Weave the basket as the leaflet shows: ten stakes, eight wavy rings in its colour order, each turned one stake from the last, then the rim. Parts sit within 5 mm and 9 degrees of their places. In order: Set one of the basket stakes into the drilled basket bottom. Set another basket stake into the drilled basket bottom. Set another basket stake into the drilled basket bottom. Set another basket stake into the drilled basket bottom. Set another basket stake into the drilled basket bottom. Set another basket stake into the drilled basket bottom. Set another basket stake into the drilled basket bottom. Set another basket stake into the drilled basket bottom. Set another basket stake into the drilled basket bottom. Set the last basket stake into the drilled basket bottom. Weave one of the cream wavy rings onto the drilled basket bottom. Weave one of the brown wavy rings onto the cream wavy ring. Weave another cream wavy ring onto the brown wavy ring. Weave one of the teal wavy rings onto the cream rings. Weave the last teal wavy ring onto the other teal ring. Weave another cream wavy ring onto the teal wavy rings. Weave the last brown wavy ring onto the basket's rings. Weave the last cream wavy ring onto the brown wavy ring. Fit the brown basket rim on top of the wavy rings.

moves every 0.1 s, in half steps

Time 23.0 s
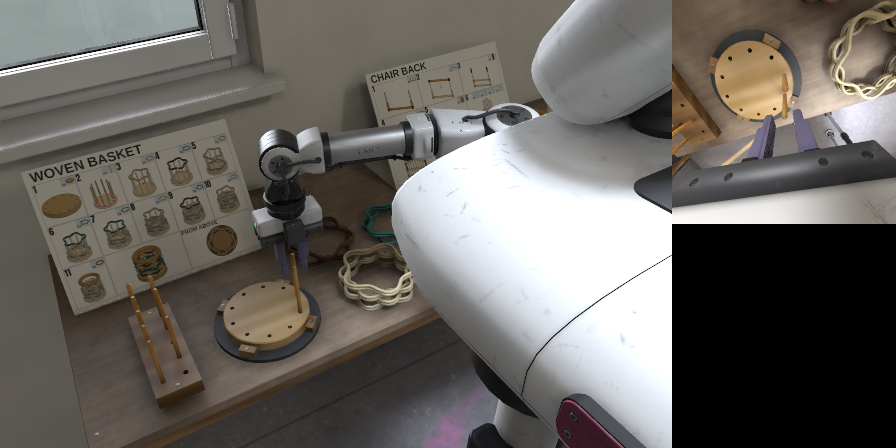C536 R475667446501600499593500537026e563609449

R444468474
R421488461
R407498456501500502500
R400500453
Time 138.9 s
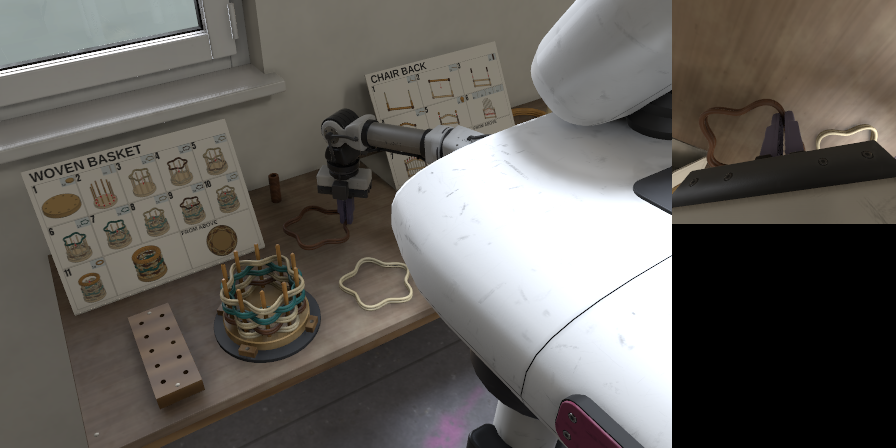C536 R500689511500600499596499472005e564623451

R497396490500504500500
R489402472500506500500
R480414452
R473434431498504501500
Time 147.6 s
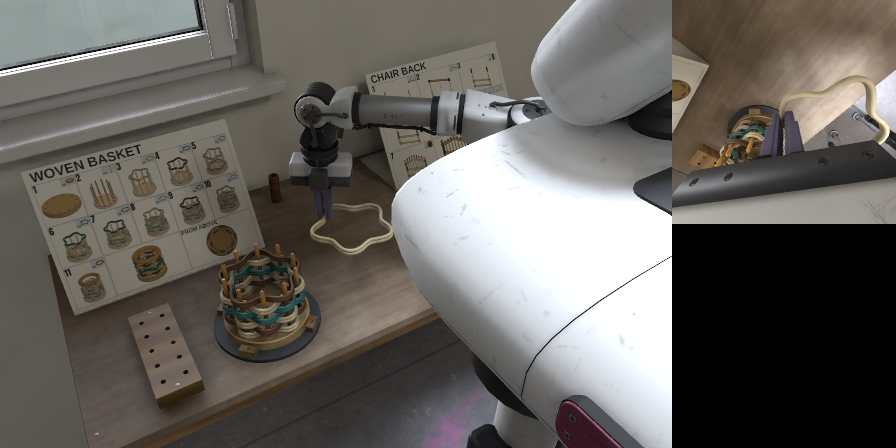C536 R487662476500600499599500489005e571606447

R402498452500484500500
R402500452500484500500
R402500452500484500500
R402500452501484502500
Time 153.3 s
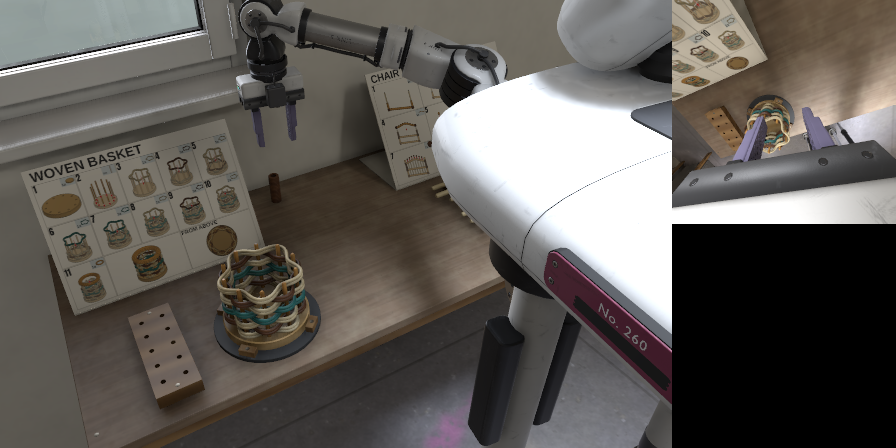C536 R472628495500600498594501533050e552593469

B536462466
B538459464
B539457462
B541455461
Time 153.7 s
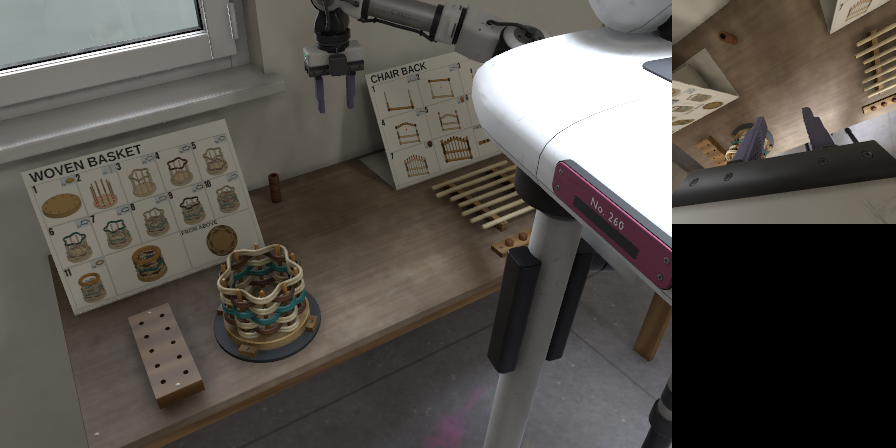C536 R501628528499600498597501523050e577593493

B542455460
B542454460
B542454460
B542454460
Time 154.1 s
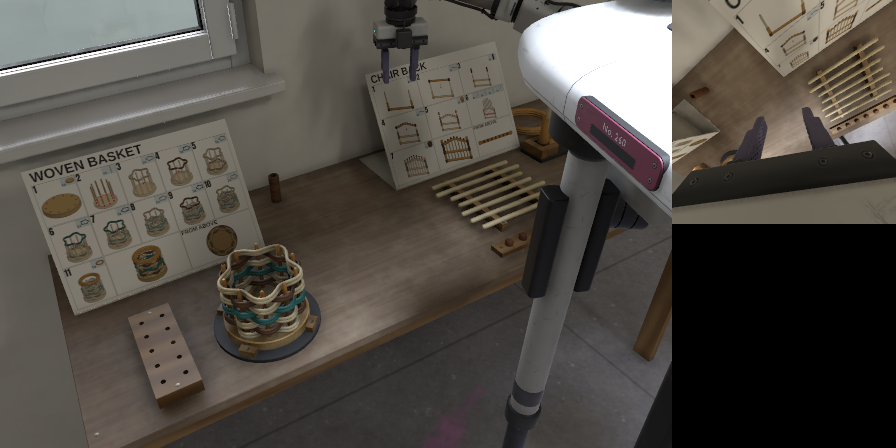C536 R537628561499600498599501511050e609593517

B541455461
B540456462
B538458464
B536461465
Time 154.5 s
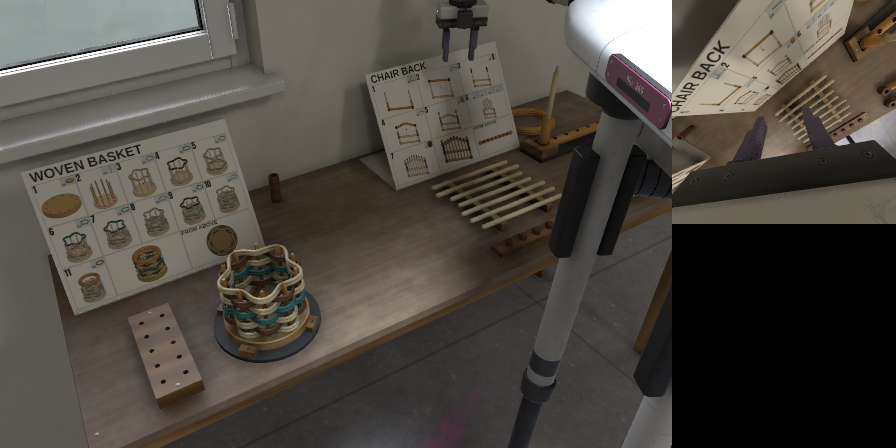C536 R575628588499600498600501500050e642593536

B534463467
B532466470
B529469473
B525473476
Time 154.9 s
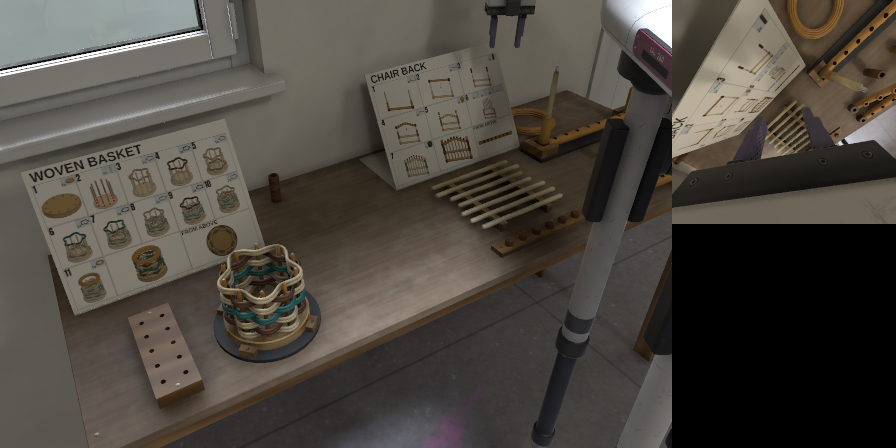C536 R606628605499600498600501491050e669593549

B522477479
B518481483
B514485487
B510490491
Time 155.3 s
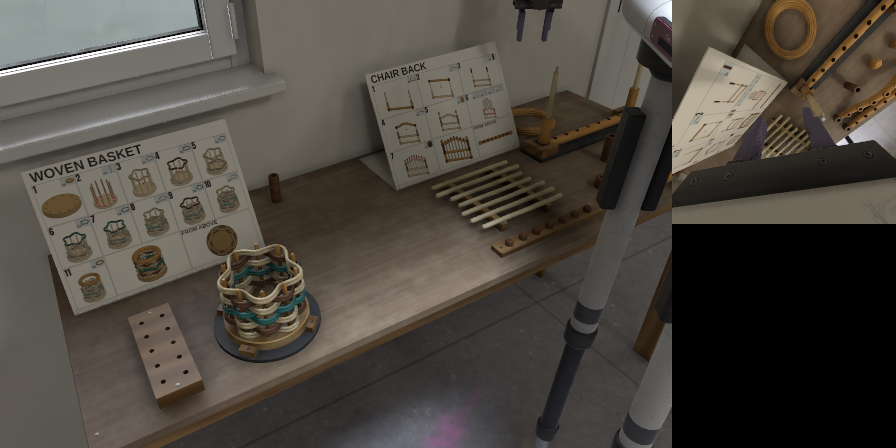C536 R623628614499600499599501486050e685593555

B506494495
hold
hold
hold
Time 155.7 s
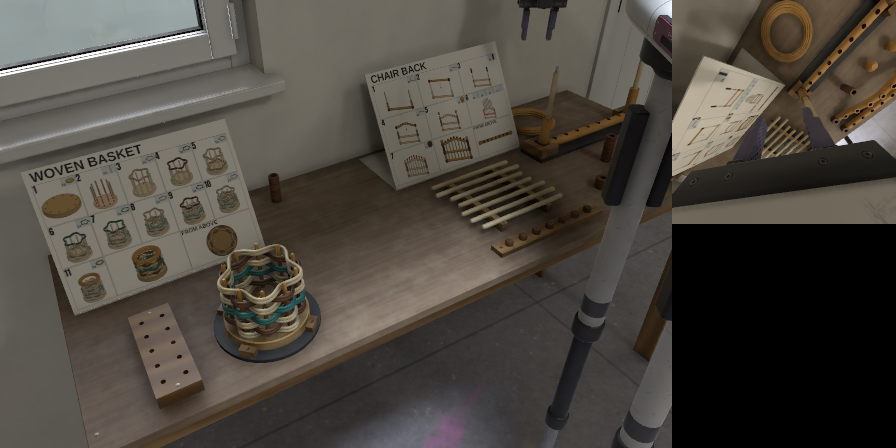C536 R625628614499600499599501486050e688593556

hold
hold
hold
hold
R509514509
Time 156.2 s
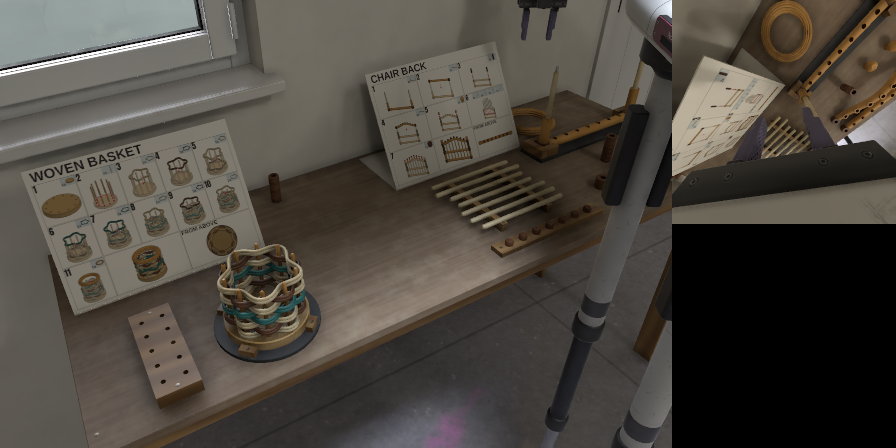C536 R625628614499600499599501486050e688593556

R520532519
R532552533
R540564539
R546572545
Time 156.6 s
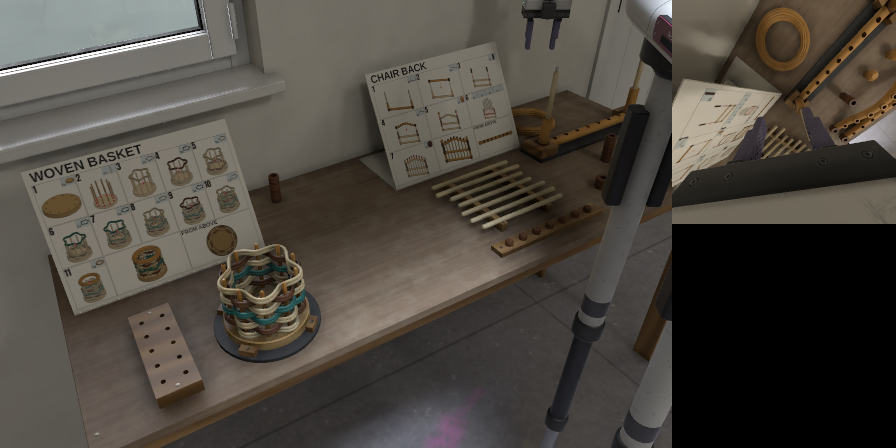C536 R631638620499600499599501486050e691598557

R547574547
R549574546
R549576546
R549576546502500499500
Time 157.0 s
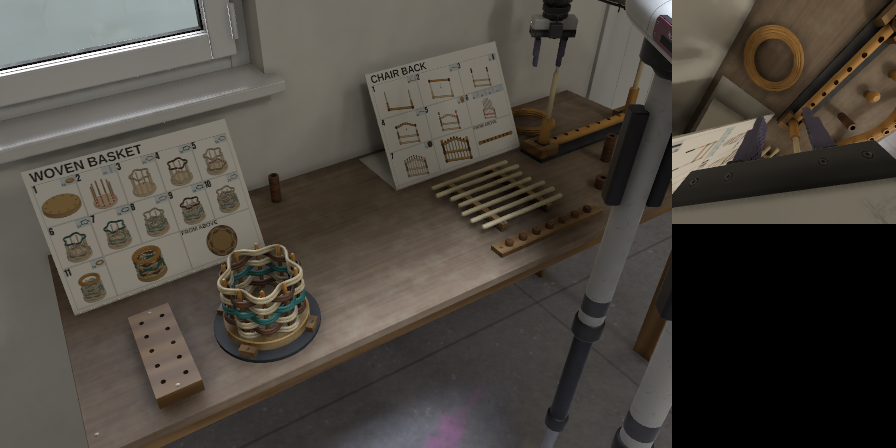C536 R642654630499600498599501486050e693607559

R547576547
R545578544
R540582539
R535588533
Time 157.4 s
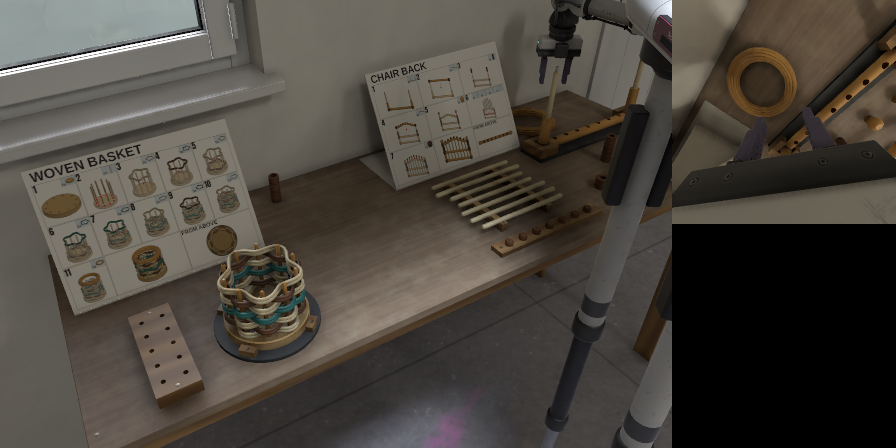C536 R651671639499600499599501485050e693616561

R526590527
R517590518
R509582509
R505564504
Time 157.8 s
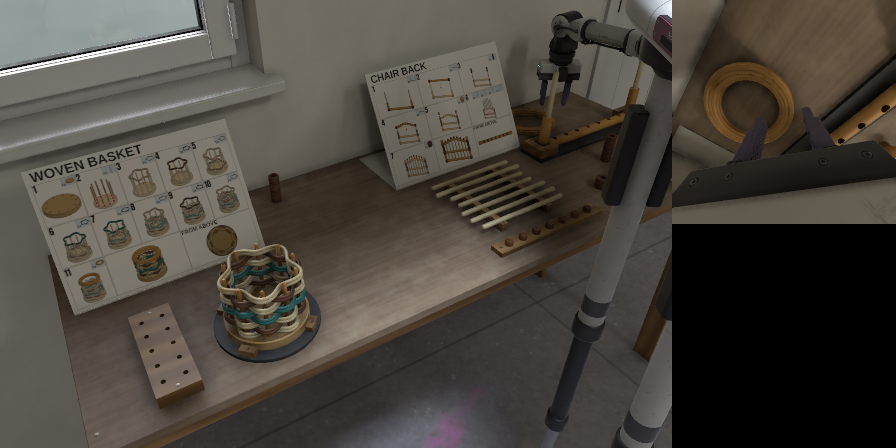C536 R655690643499600499599501485050e691626562

R501542502
R500522500
hold
hold
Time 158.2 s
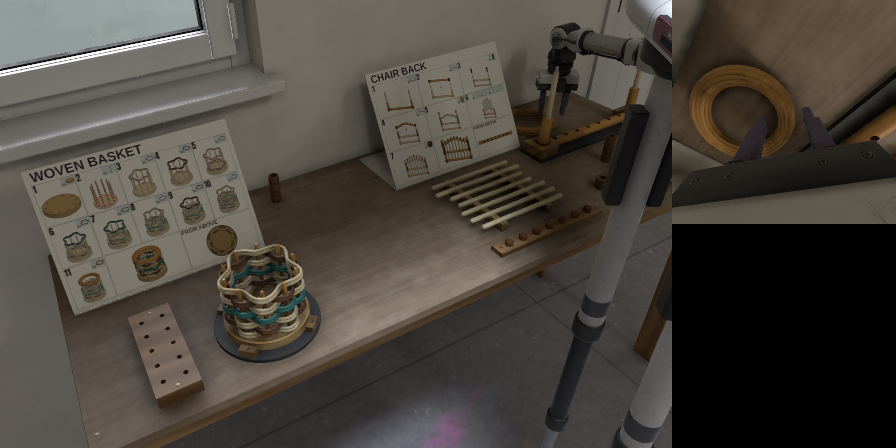C536 R656696644499600499599501485050e691629562

hold
hold
R500514500499498498500
R502530499
R502536499
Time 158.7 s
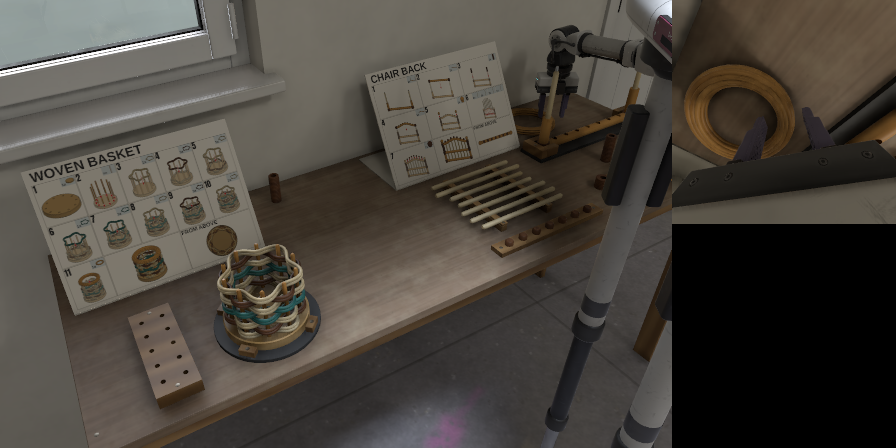C536 R656699644500600499599500486050e690630562

R502530499
R502518499
hold
hold
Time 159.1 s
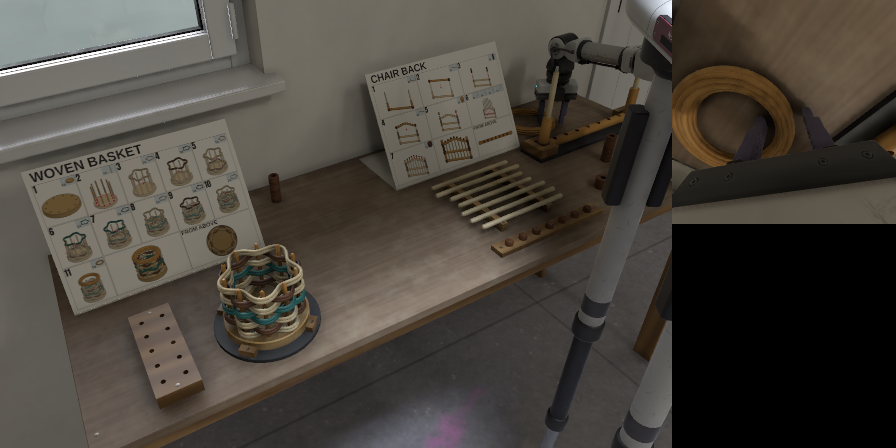C536 R656703643500600499599500486050e690633562

hold
R500500500500500500460
R500500500500500500460
R500500500500500500460
R500500500500500500460
R500500500500500500469
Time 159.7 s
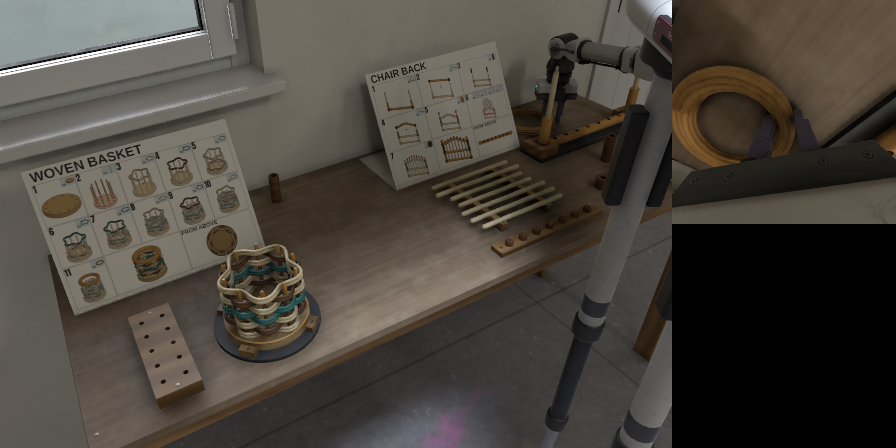C536 R656703643500600499599500486028e690633562

hold
R500490500
R500470500
R500444500
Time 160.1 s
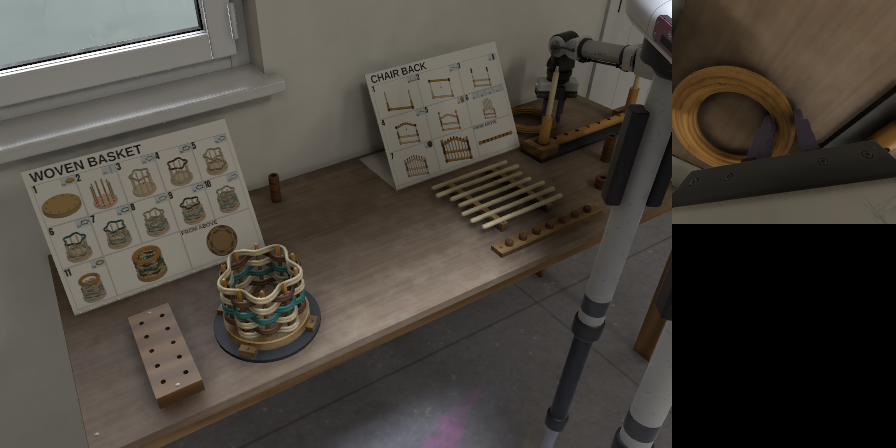C536 R656701643500600499599500486028e690631562

R500418500
R500402500
R500396500
R499396498
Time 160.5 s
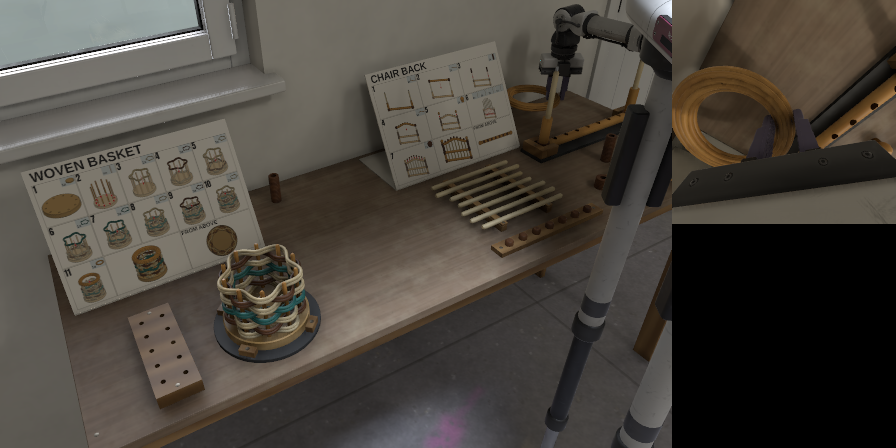C536 R656681643500600499599500486028e691621562

R500396500
R498394501
R498394501
R500394500
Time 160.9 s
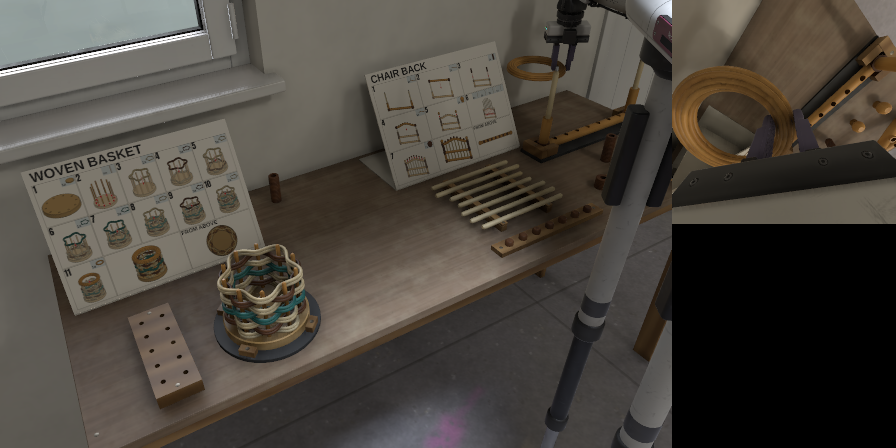C536 R656659643500600499599500487028e688610561

R500394500500502500500
R499396498
R498402497
R500418484
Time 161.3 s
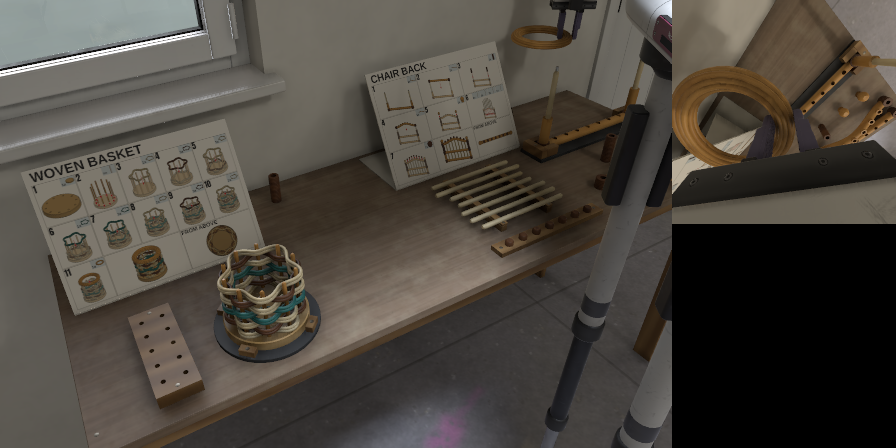C536 R656636643499600499599500486028e681600560

R501444465
R505470442
R504488417
R504500400
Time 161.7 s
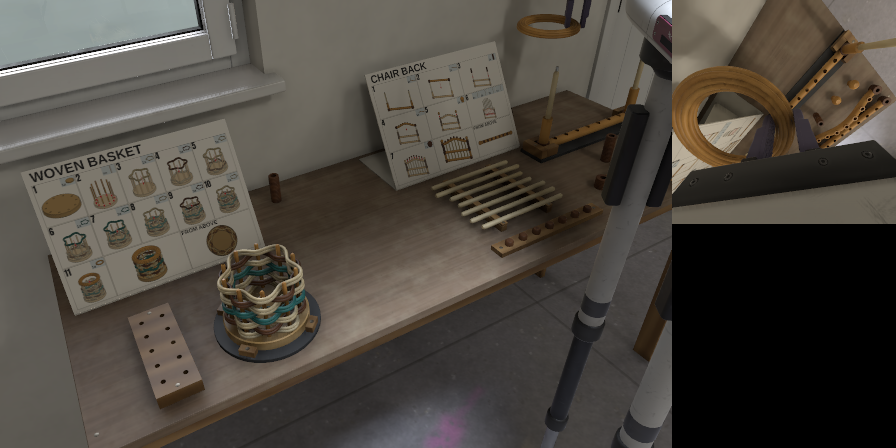C536 R657628634500600499599500486028e694595554

R505502394
R505502394
R504502392
R504502392497500504500
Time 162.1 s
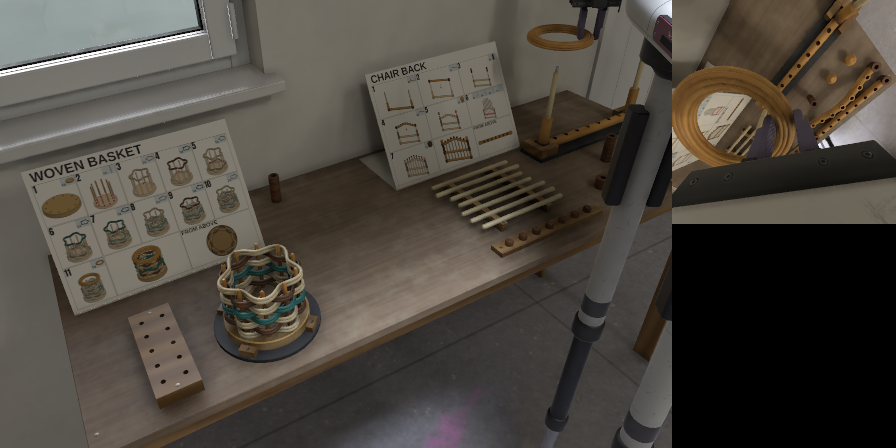C536 R657628609500600500599499486028e712593543

R504500392
R503500395
R504502400
R503502416
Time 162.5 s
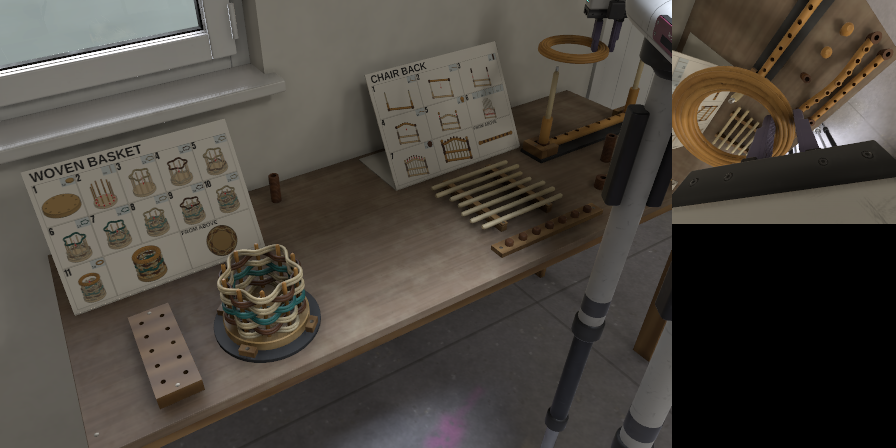C536 R658628587500600500599500486028e724592531

R503500439
R500500463
hold
hold
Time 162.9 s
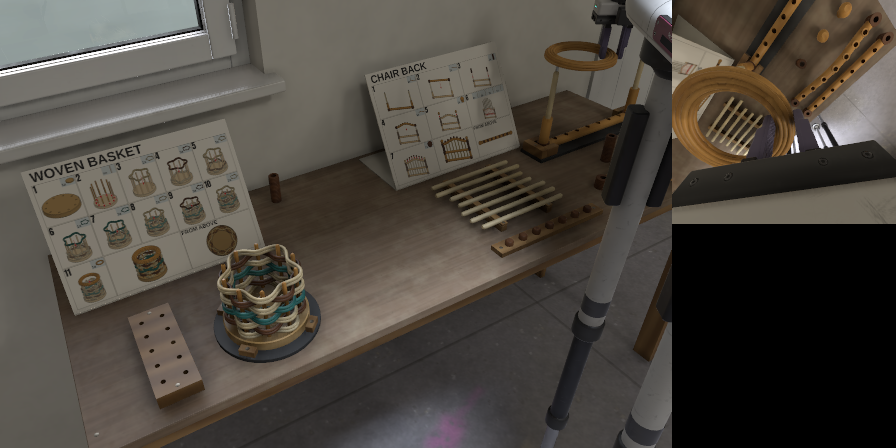C536 R658628578499600499599500486028e728592527

hold
hold
hold
B498501504
B496502512
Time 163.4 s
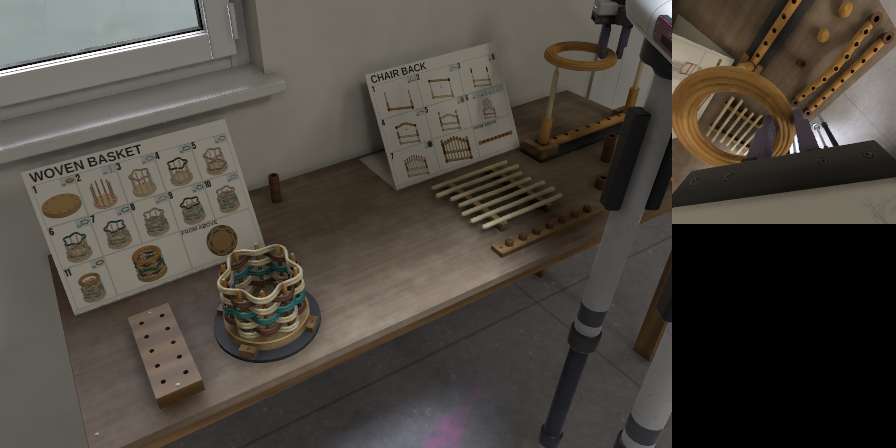C536 R658628578499600499599501486028e727592527

B493503522
B490504531
B488505539
B485506547
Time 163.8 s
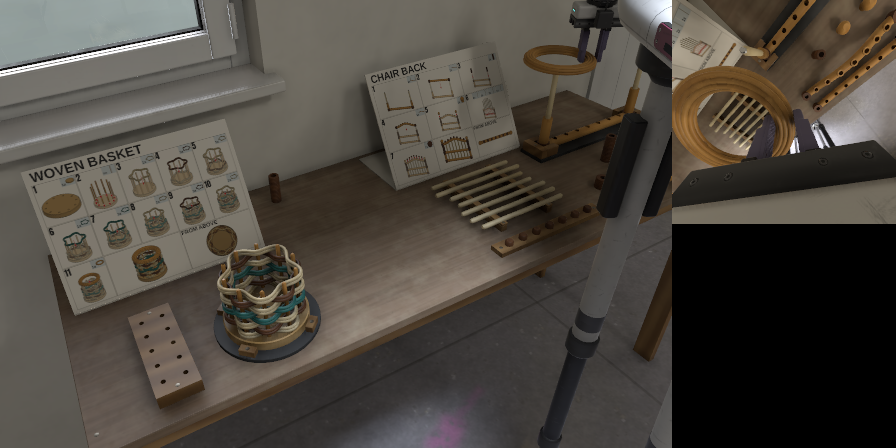C536 R642628574499600499600501495028e715592529

B483507554
B481507560
B479508566
B477509571
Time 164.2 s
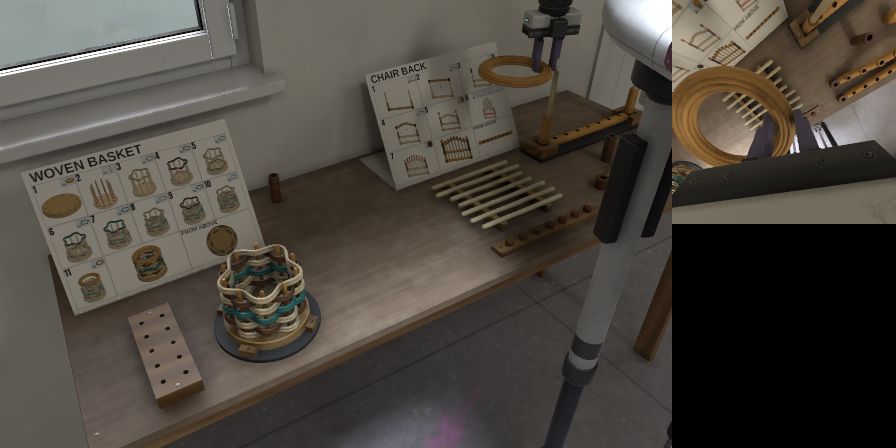C536 R611628562500600499599501512028e691592530

B476509575
B475509578
B474509580
B474509580
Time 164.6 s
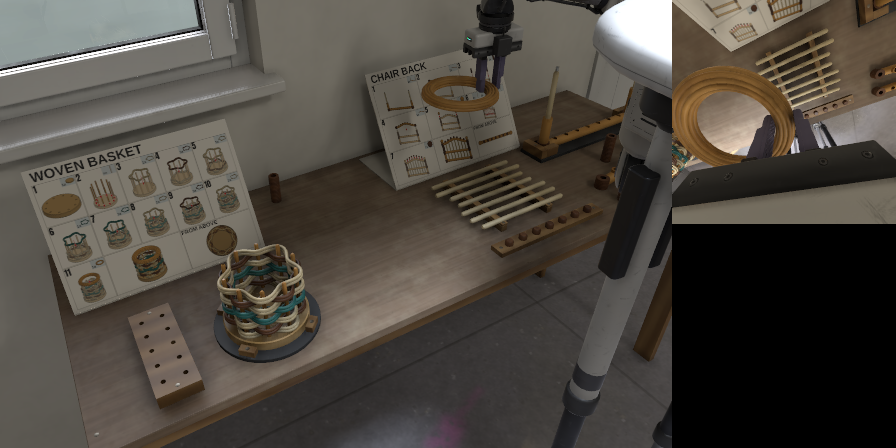C536 R574628537500600499594500535028e660592525

B474509580
B474510579
B475509577
B476509574
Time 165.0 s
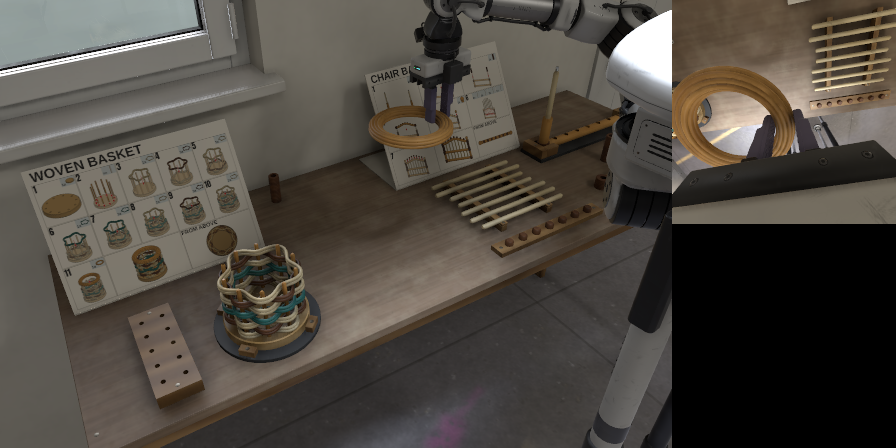C536 R547628509500600499584500553028e629592513

B478508570
B479508565
B481507559
B484507552
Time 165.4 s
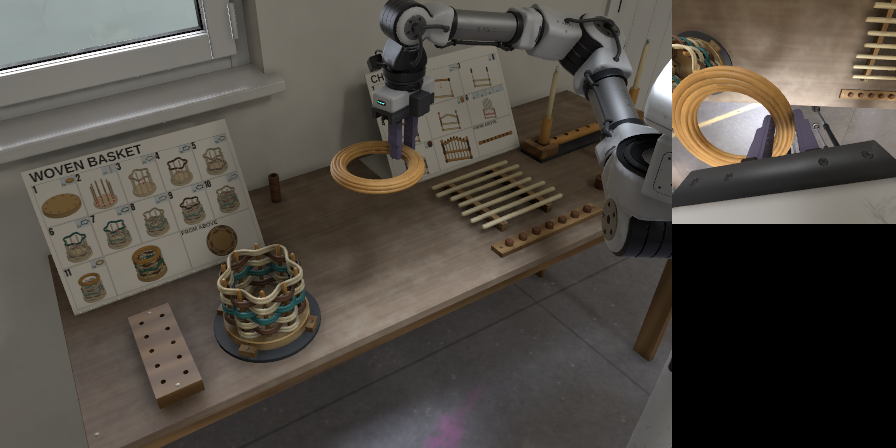C536 R525628472500600499570500571028e607592497

B486506544
B488505536
B491503528
B494502520
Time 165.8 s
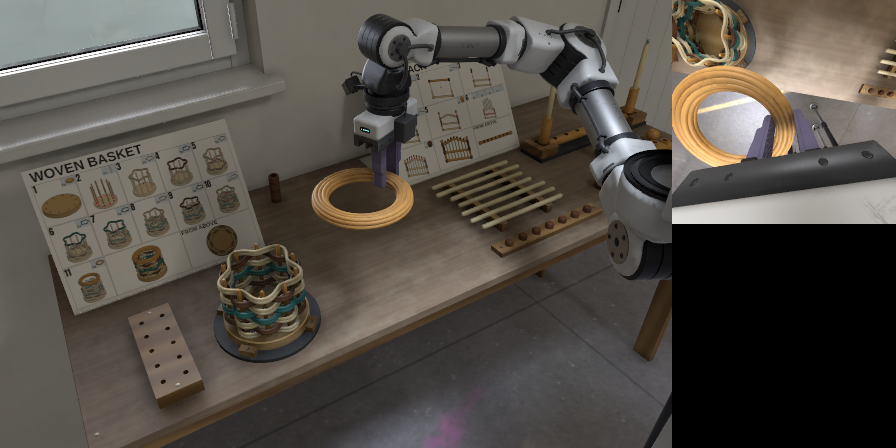C536 R517628452500600499562500579028e596592486

B497501511
hold
hold
hold
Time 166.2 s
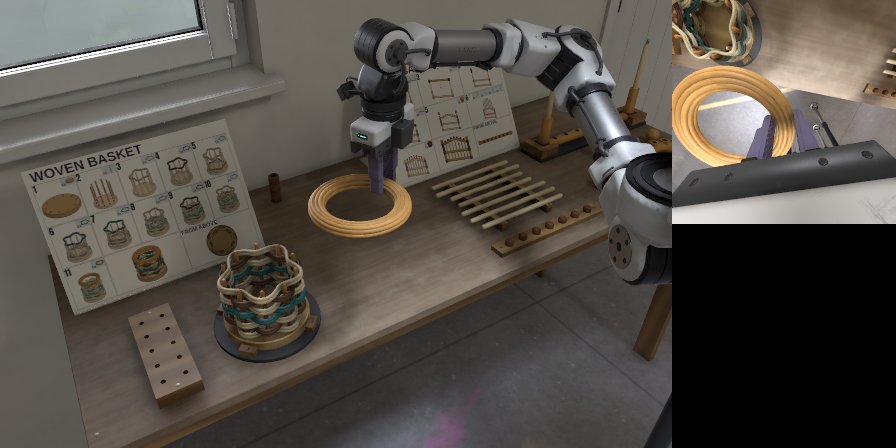C536 R515628449500600499560501580028e594592485

hold
hold
R480506505500498500500
R455514514500496500500
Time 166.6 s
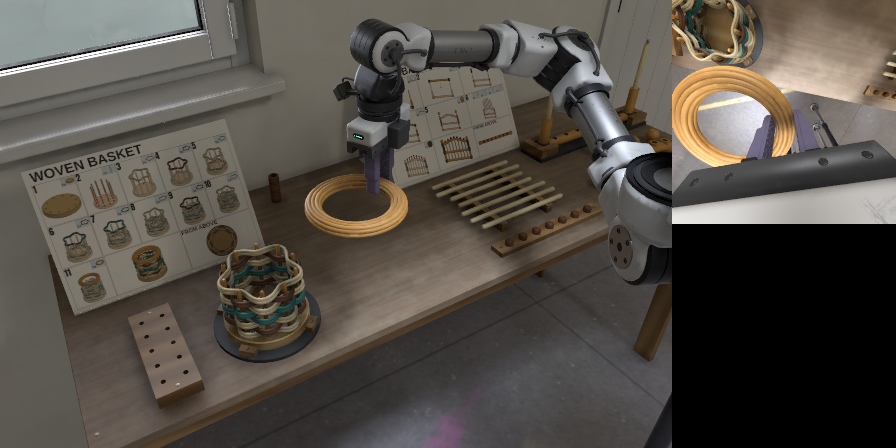C536 R513629450501600499560501580028e593592485

R428522519500494500500
R411526525501492502500
R400530526501492502500
R397530528501492502500
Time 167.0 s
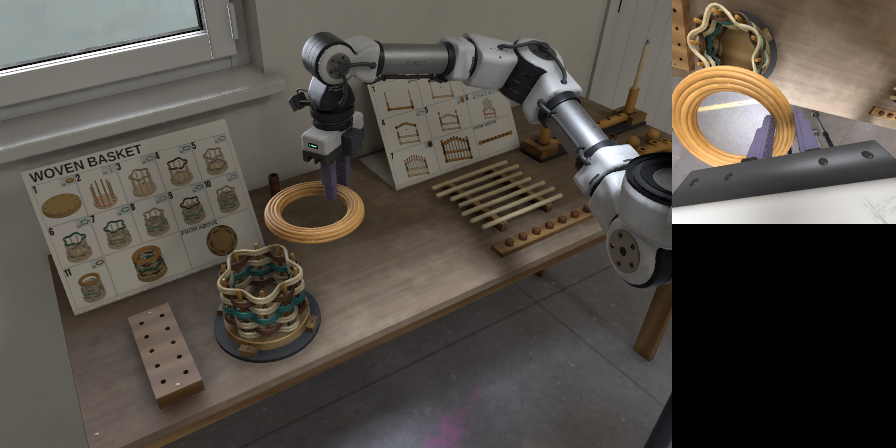C536 R494635455501600498555501583028e578596482

R395532529501490502500
R398536527501490502500
R407550527501490502500
R419566522501490502500
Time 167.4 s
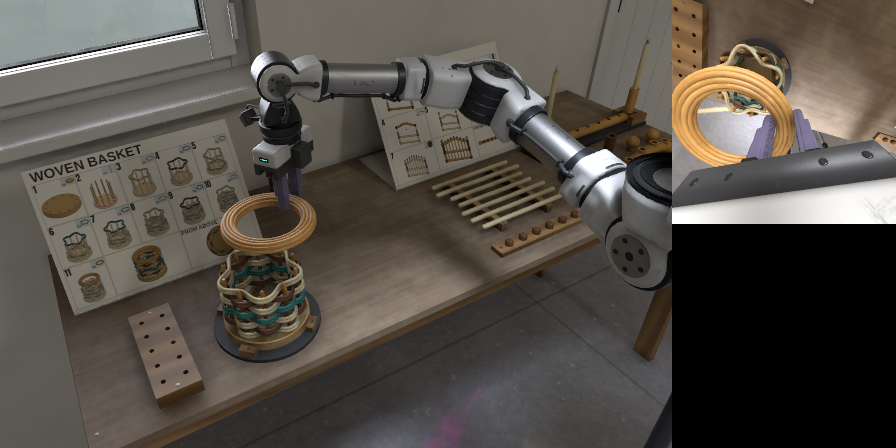C536 R473644461501600498549501587028e561601476

R443582516501490502500
R465588511501490502500
R485574506
R497552502
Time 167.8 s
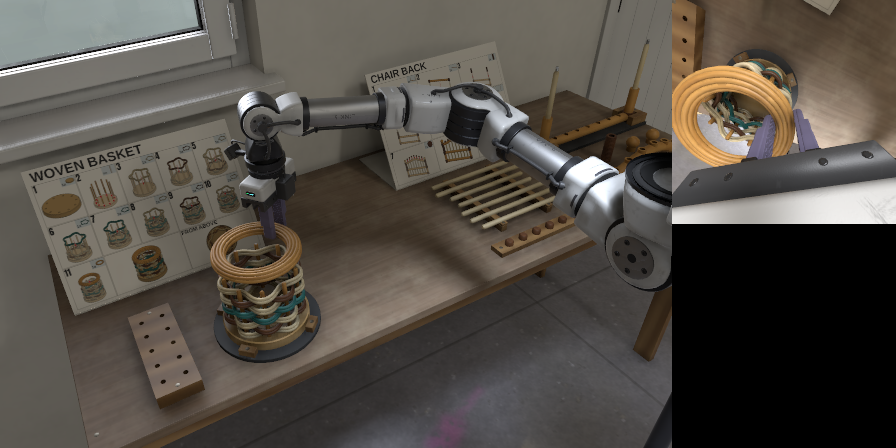C536 R466661463501600499545501590028e554610474

R500526500
R500508500500498500500
hold
hold
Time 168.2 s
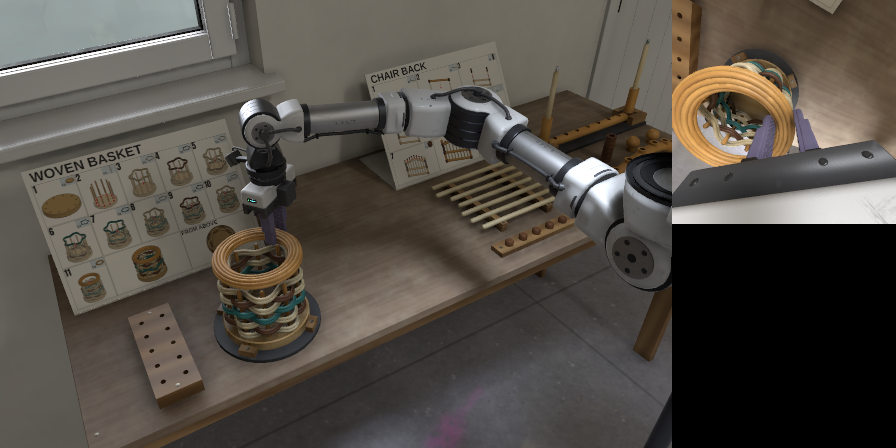C536 R466663463501600499544501590028e554612475

R499510503
R500522504
R499524503
R498520501
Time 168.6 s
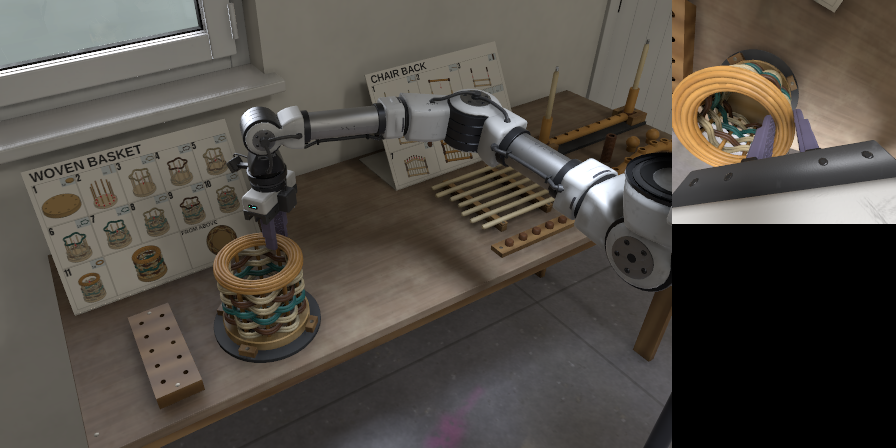C536 R466667464501600499544501590028e554614475

R500516500
R500514500
R500508500
hold
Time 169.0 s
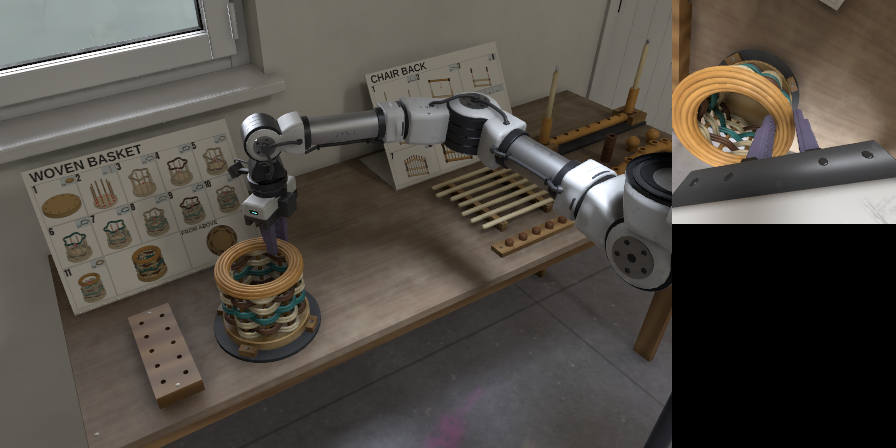C536 R466669464501600499544501590028e554615475

hold
R500500500500500500523
hold
hold
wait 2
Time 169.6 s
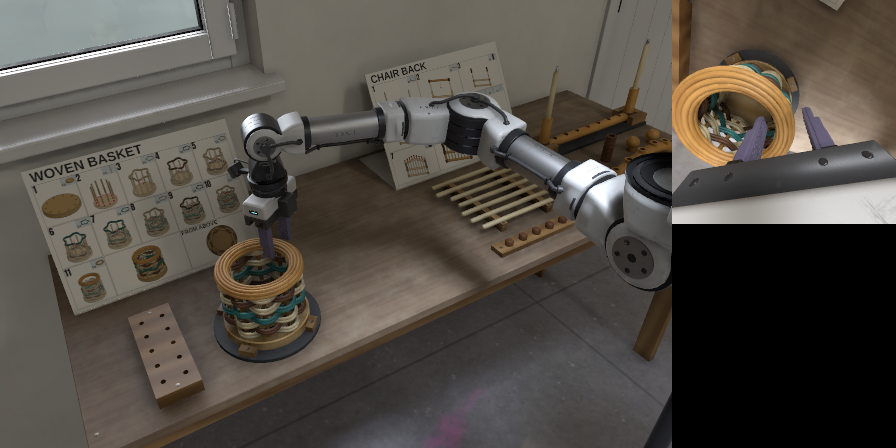C536 R466669464501600499544501590051e554615475

hold
R500498500
R500480500
R502458499
R507436496
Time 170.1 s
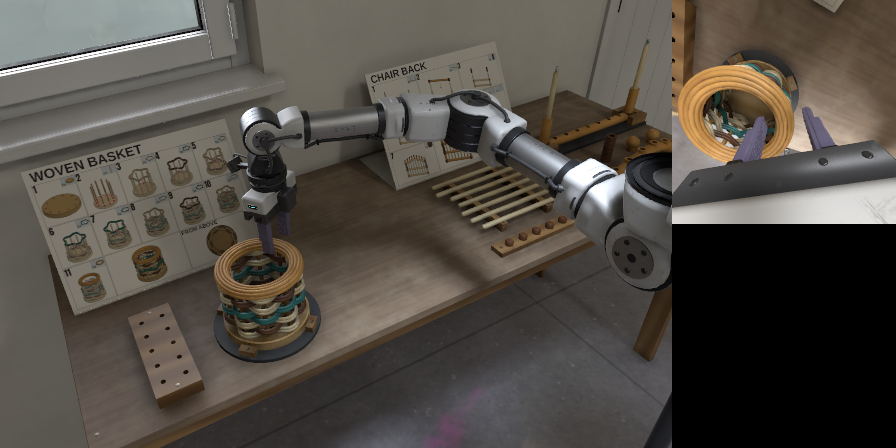C536 R466665464501600499544501590051e554613475

R517424493
R537428484
R559438474
R572446469
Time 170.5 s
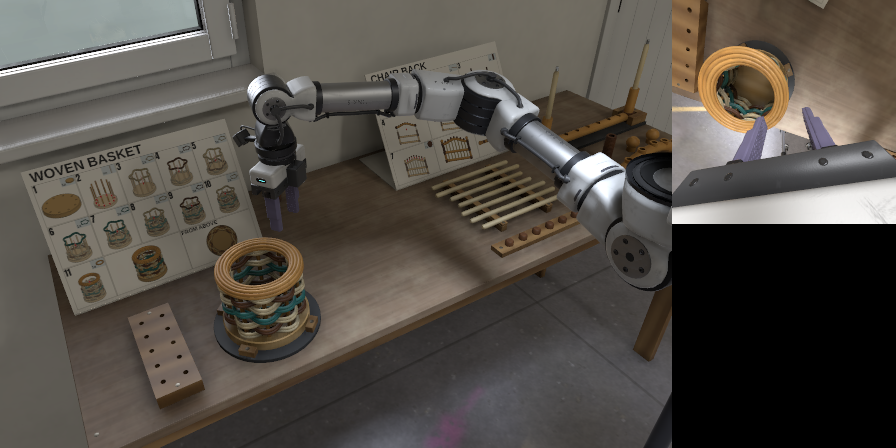C536 R474650460501600499544500590051e560605477

R572454469
R557466475
R539478483
R520490491
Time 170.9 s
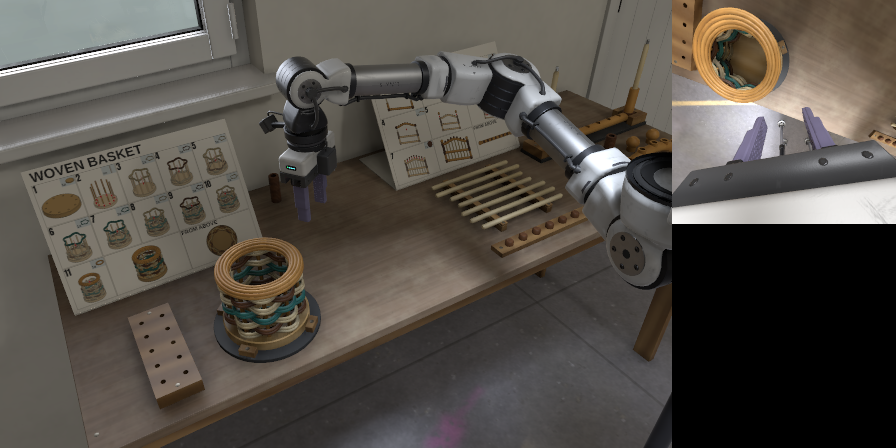C536 R486642455500600500544500590051e569601481

hold
hold
hold
hold
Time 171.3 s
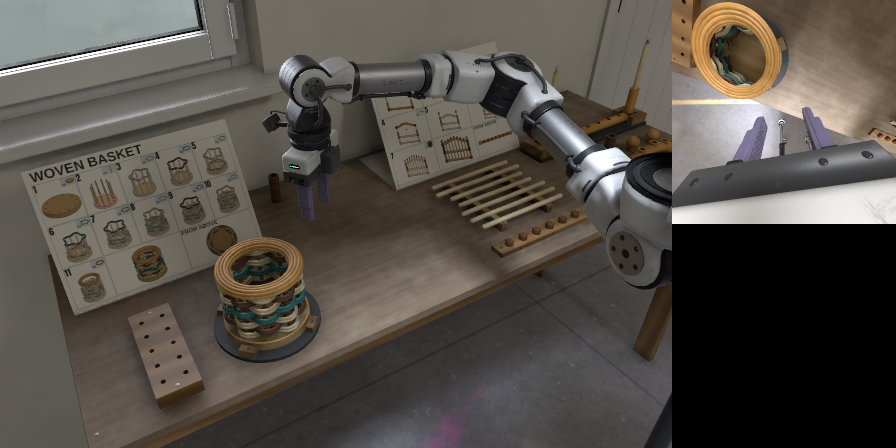C536 R487642454501600499544500590051e570601481

hold
hold
hold
hold
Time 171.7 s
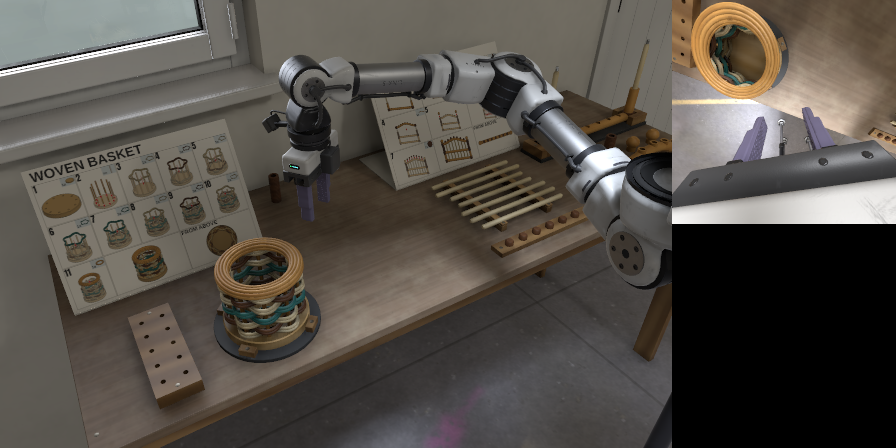C536 R487642454501600499544500590051e570601481

done
